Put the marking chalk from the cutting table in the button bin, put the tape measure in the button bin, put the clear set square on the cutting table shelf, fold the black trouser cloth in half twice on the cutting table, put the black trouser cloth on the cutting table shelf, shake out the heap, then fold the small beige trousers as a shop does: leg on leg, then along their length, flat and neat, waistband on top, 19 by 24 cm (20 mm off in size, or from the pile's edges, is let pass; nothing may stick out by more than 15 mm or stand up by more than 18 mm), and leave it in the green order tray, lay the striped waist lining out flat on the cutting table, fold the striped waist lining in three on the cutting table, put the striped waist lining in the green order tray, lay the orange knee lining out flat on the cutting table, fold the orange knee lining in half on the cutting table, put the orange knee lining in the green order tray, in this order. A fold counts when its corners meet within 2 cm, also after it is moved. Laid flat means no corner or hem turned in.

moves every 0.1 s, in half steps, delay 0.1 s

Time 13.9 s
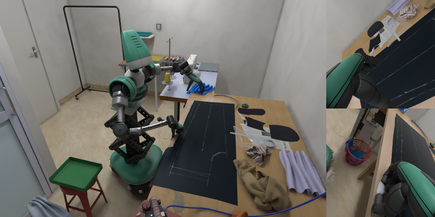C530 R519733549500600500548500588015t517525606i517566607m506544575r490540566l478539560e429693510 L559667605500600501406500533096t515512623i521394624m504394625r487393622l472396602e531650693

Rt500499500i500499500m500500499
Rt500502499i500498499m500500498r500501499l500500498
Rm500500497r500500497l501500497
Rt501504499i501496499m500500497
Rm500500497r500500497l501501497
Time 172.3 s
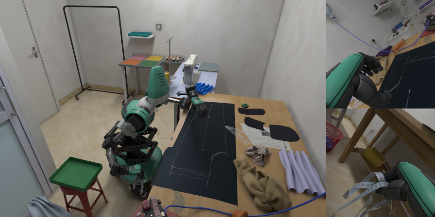C530 R455780497531594515585466541000t514547624i521552626m503546625r488547621l472549609e392758552 L555680534513587452477550584057t515490624i521418626m504417625r487417621l472415609e545713635

hold
hold
hold
hold
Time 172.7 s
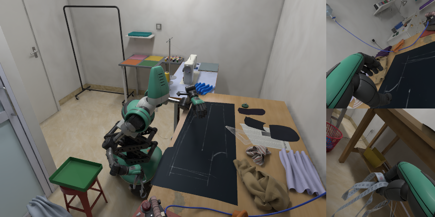C530 R455780497531594515585466541000t514547624i521552626m503546625r488547621l472549609e392758552 L555681534513587452477550584057t515490624i521418626m504417625r487417621l472415609e545713635

hold
hold
hold
hold
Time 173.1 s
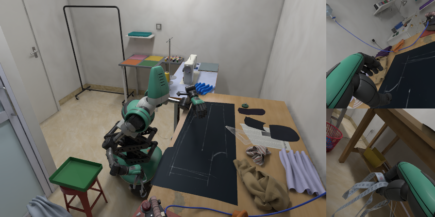C530 R455780497531594515585466541000t514547624i521552626m503546625r488547621l472549609e392758552 L555681534513587452477550584057t515490624i521418626m504417625r487417621l472415609e545713635

hold
hold
hold
hold
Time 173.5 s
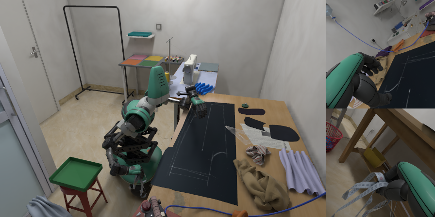C530 R455780497531594515585466541000t514547624i521552626m503546625r488547621l472549609e392758552 L555681534513587452477550584057t515490624i521418626m504417625r487417621l472415609e545713635

hold
hold
R510504499500502500500 L500496500
R522508496500504498500 L500494500e505488508
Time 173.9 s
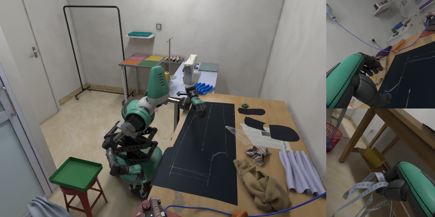C530 R455781497531594515585466540000t514547624i521552626m503546625r488547621l472549609e392758552 L555681534513587452477550584057t515490624i521418626m504417625r487417621l472415609e545713635

R536512494500508498500 L498490500e507482511
R544514493500512498500 L500488502e505480510
R550516493502514496500 L500486500e503480508
R549516491502514496500 L500484500e503478510
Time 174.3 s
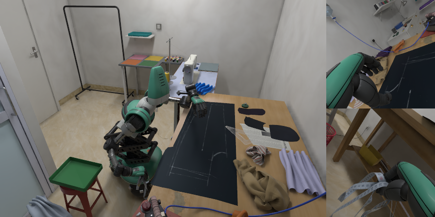C530 R464783496533593513587465535000t514547624i521552626m503546625r488547621l472549609e394760552 L555678534513587452477550584057t515490624i521418626m504417625r487417621l472415609e546710636

R549518491502514496500 L500486500e503480510
R550518493500514496500 L500486502e503480508
R550518493500514496500 L498486502e503480508
R548516493500512496500 L500484500e501480508
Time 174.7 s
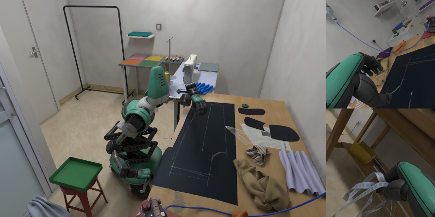C530 R474788494537592511589462525000t514547624i521552626m503546625r488547621l472549609e398764552 L555675534513587452477550584057t515490624i521418626m504417625r487417621l472415609e547706638

R550516493500512496500 L500484500e501478508
R550516493502514496500 L498484500e501478508
R550518493502514496500 L500488502
R548516493500514496500 L500486502
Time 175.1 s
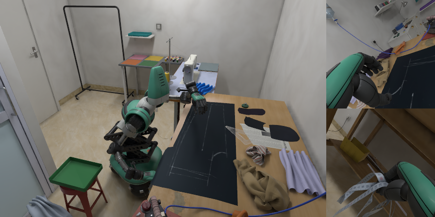C530 R485791492540591508590459517000t514547624i521552626m503546625r488547621l472549609e403768552 L555672534513587452477550584057t515490624i521418626m504417625r487417621l472415609e547701639

R546510495499518492500e509506509 L498486500502498500500
R544504499499522490500e496498515 L498486498504496502500e494472501
R543504504497524488500e490494519 L498488498506496501500e494466503
R543504506497524488500e490496519 L500490500506496501500e494468501
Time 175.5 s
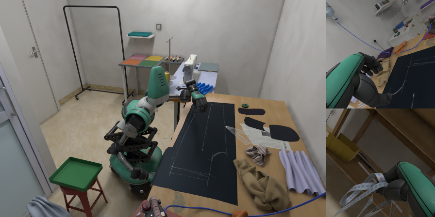C530 R495793491545589502589455504000t513547624i521552626m503546625r488547621l472549609e405769553 L555670534513588454475548584057t515490624i521418626m504417625r487417621l472415609e546697639

R543504504497524488500e492496515 L500490500506496503500e492470499
R543504504499524488500e493496511 L500488500506496503500e490470499
R543502504499524488500e495496509 L500486500506496501500e490468497
R543502506499524488500e499498508 L500486500506496501500e488470497
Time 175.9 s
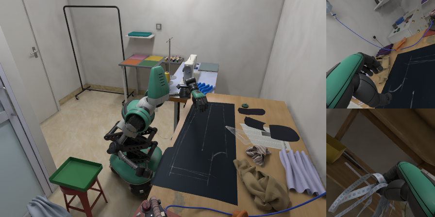C530 R505794491552585492585448490000t513548624i521552626m503546625r488547621l472549609e403769556 L555668534513590459472543586057t515490624i521418626m504417625r487417621l472415609e545690639

R545504505497524488500e503502506 L500488498508496503500e487470495
R545504503497524488500e507506505 L500490498508496503500e487470495
R545502503499524488500e517514512 L500490500506496501500e488472497
R543502504499524488500e529522523 L500486500506496501500e488474497
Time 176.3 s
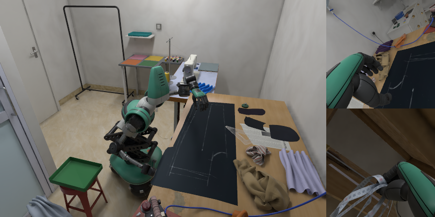C530 R515795491556581481577441476000t513548624i521552626m503546625r488547621l472549609e403769557 L555665534513593465468538587057t515490624i521418626m504417625r487417621l472415609e542684638

R535502504497520490500e533522529 L500488500e488476497
R524502503497514494500e529518527 L500492500504498502500e490482499
R514500503e518510516 Le494490501
Re507504505
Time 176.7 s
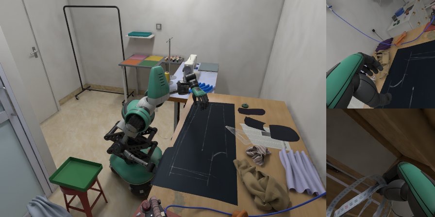C530 R522796492558577472570436468000t513548624i521552626m503546625r488547621l472549609e410773562 L555663534512594468466534588057t515490624i521418626m504417625r487417621l472415609e540679638

hold
hold
hold
hold
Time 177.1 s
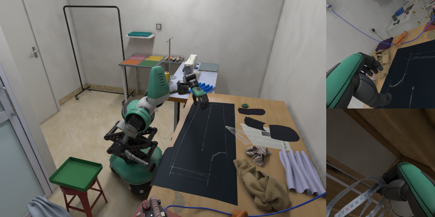C530 R522796492558577472570436468000t513548624i521552626m503546625r488547621l472549609e411774563 L555663534512594468466534588057t515490624i521418626m504417625r487417621l472415609e539679638

L498498500
hold
L498498500
hold
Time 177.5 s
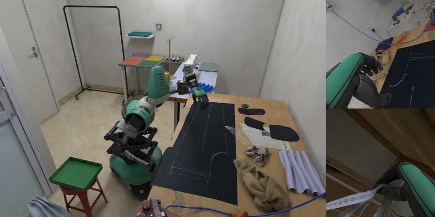C530 R522796492558577472570436468000t513548624i521552626m503546625r488547621l472549609e411774563 L555663534512594468466534588057t515490624i521418626m504417625r487417621l472415609e539678638

hold
B500500501
B500500508
B501500520
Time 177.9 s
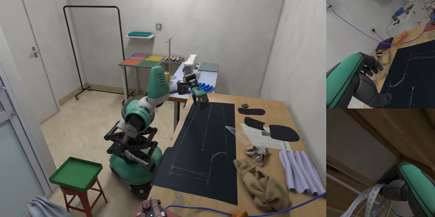C530 R522796492558577473570436468000t513548624i521552626m503546625r488547621l472549609e411774563 L555663534512594468466534588057t515490624i521418626m504417625r487417621l472415609e539678638

B502499535
B503499548
B503499559
B503500567
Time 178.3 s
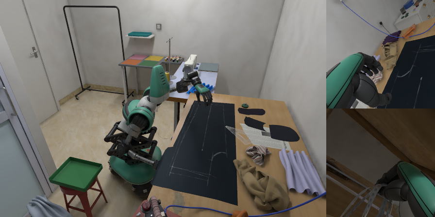C530 R538796503560577479573436476000t513548624i521552626m503546625r488547621l472549609e417774561 L566663549516594470456534583057t515490624i521418626m504417625r487417621l472415609e538678648

B504499573
B504499575
B504499573
B504499568
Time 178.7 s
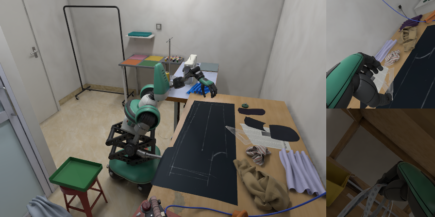C530 R563796529563577493577436492000t513548624i521552626m503546625r488547621l472549609e432774559 L581663580522594474439534572057t515490624i521418626m504417625r487417621l472415609e533678670

B503499561
R500498498502500500500 B502500552
B502500539
R498498500 B502500525
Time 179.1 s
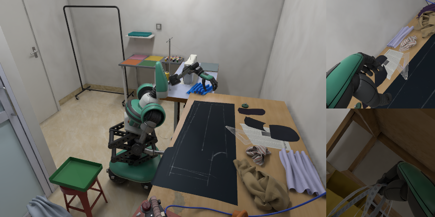C530 R579796553564577504577436505000t513548624i521552626m503546625r488547621l472549609e446774561 L587663606526594478428534560057t515490624i521418626m504417625r487417621l472415609e524678687

B501500511
hold
hold
hold
